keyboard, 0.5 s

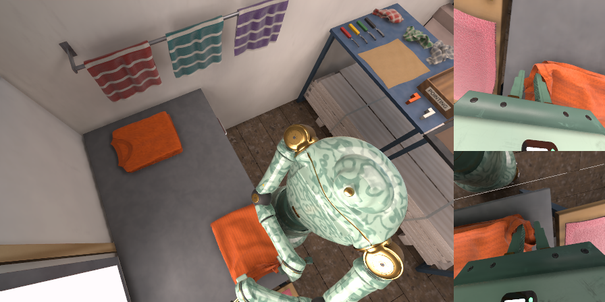R 282 1186 -114, 7 99 -13, 46 -15 -88, 20. L 99 1186 -201, 7 99 -13, -45 15 88, 20. Base. Camera 1996, 1 93 37, 100 -1 0

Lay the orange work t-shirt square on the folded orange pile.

R> d3 r20 s6 k4 l2 L> d3 r19 s6 k3 l2
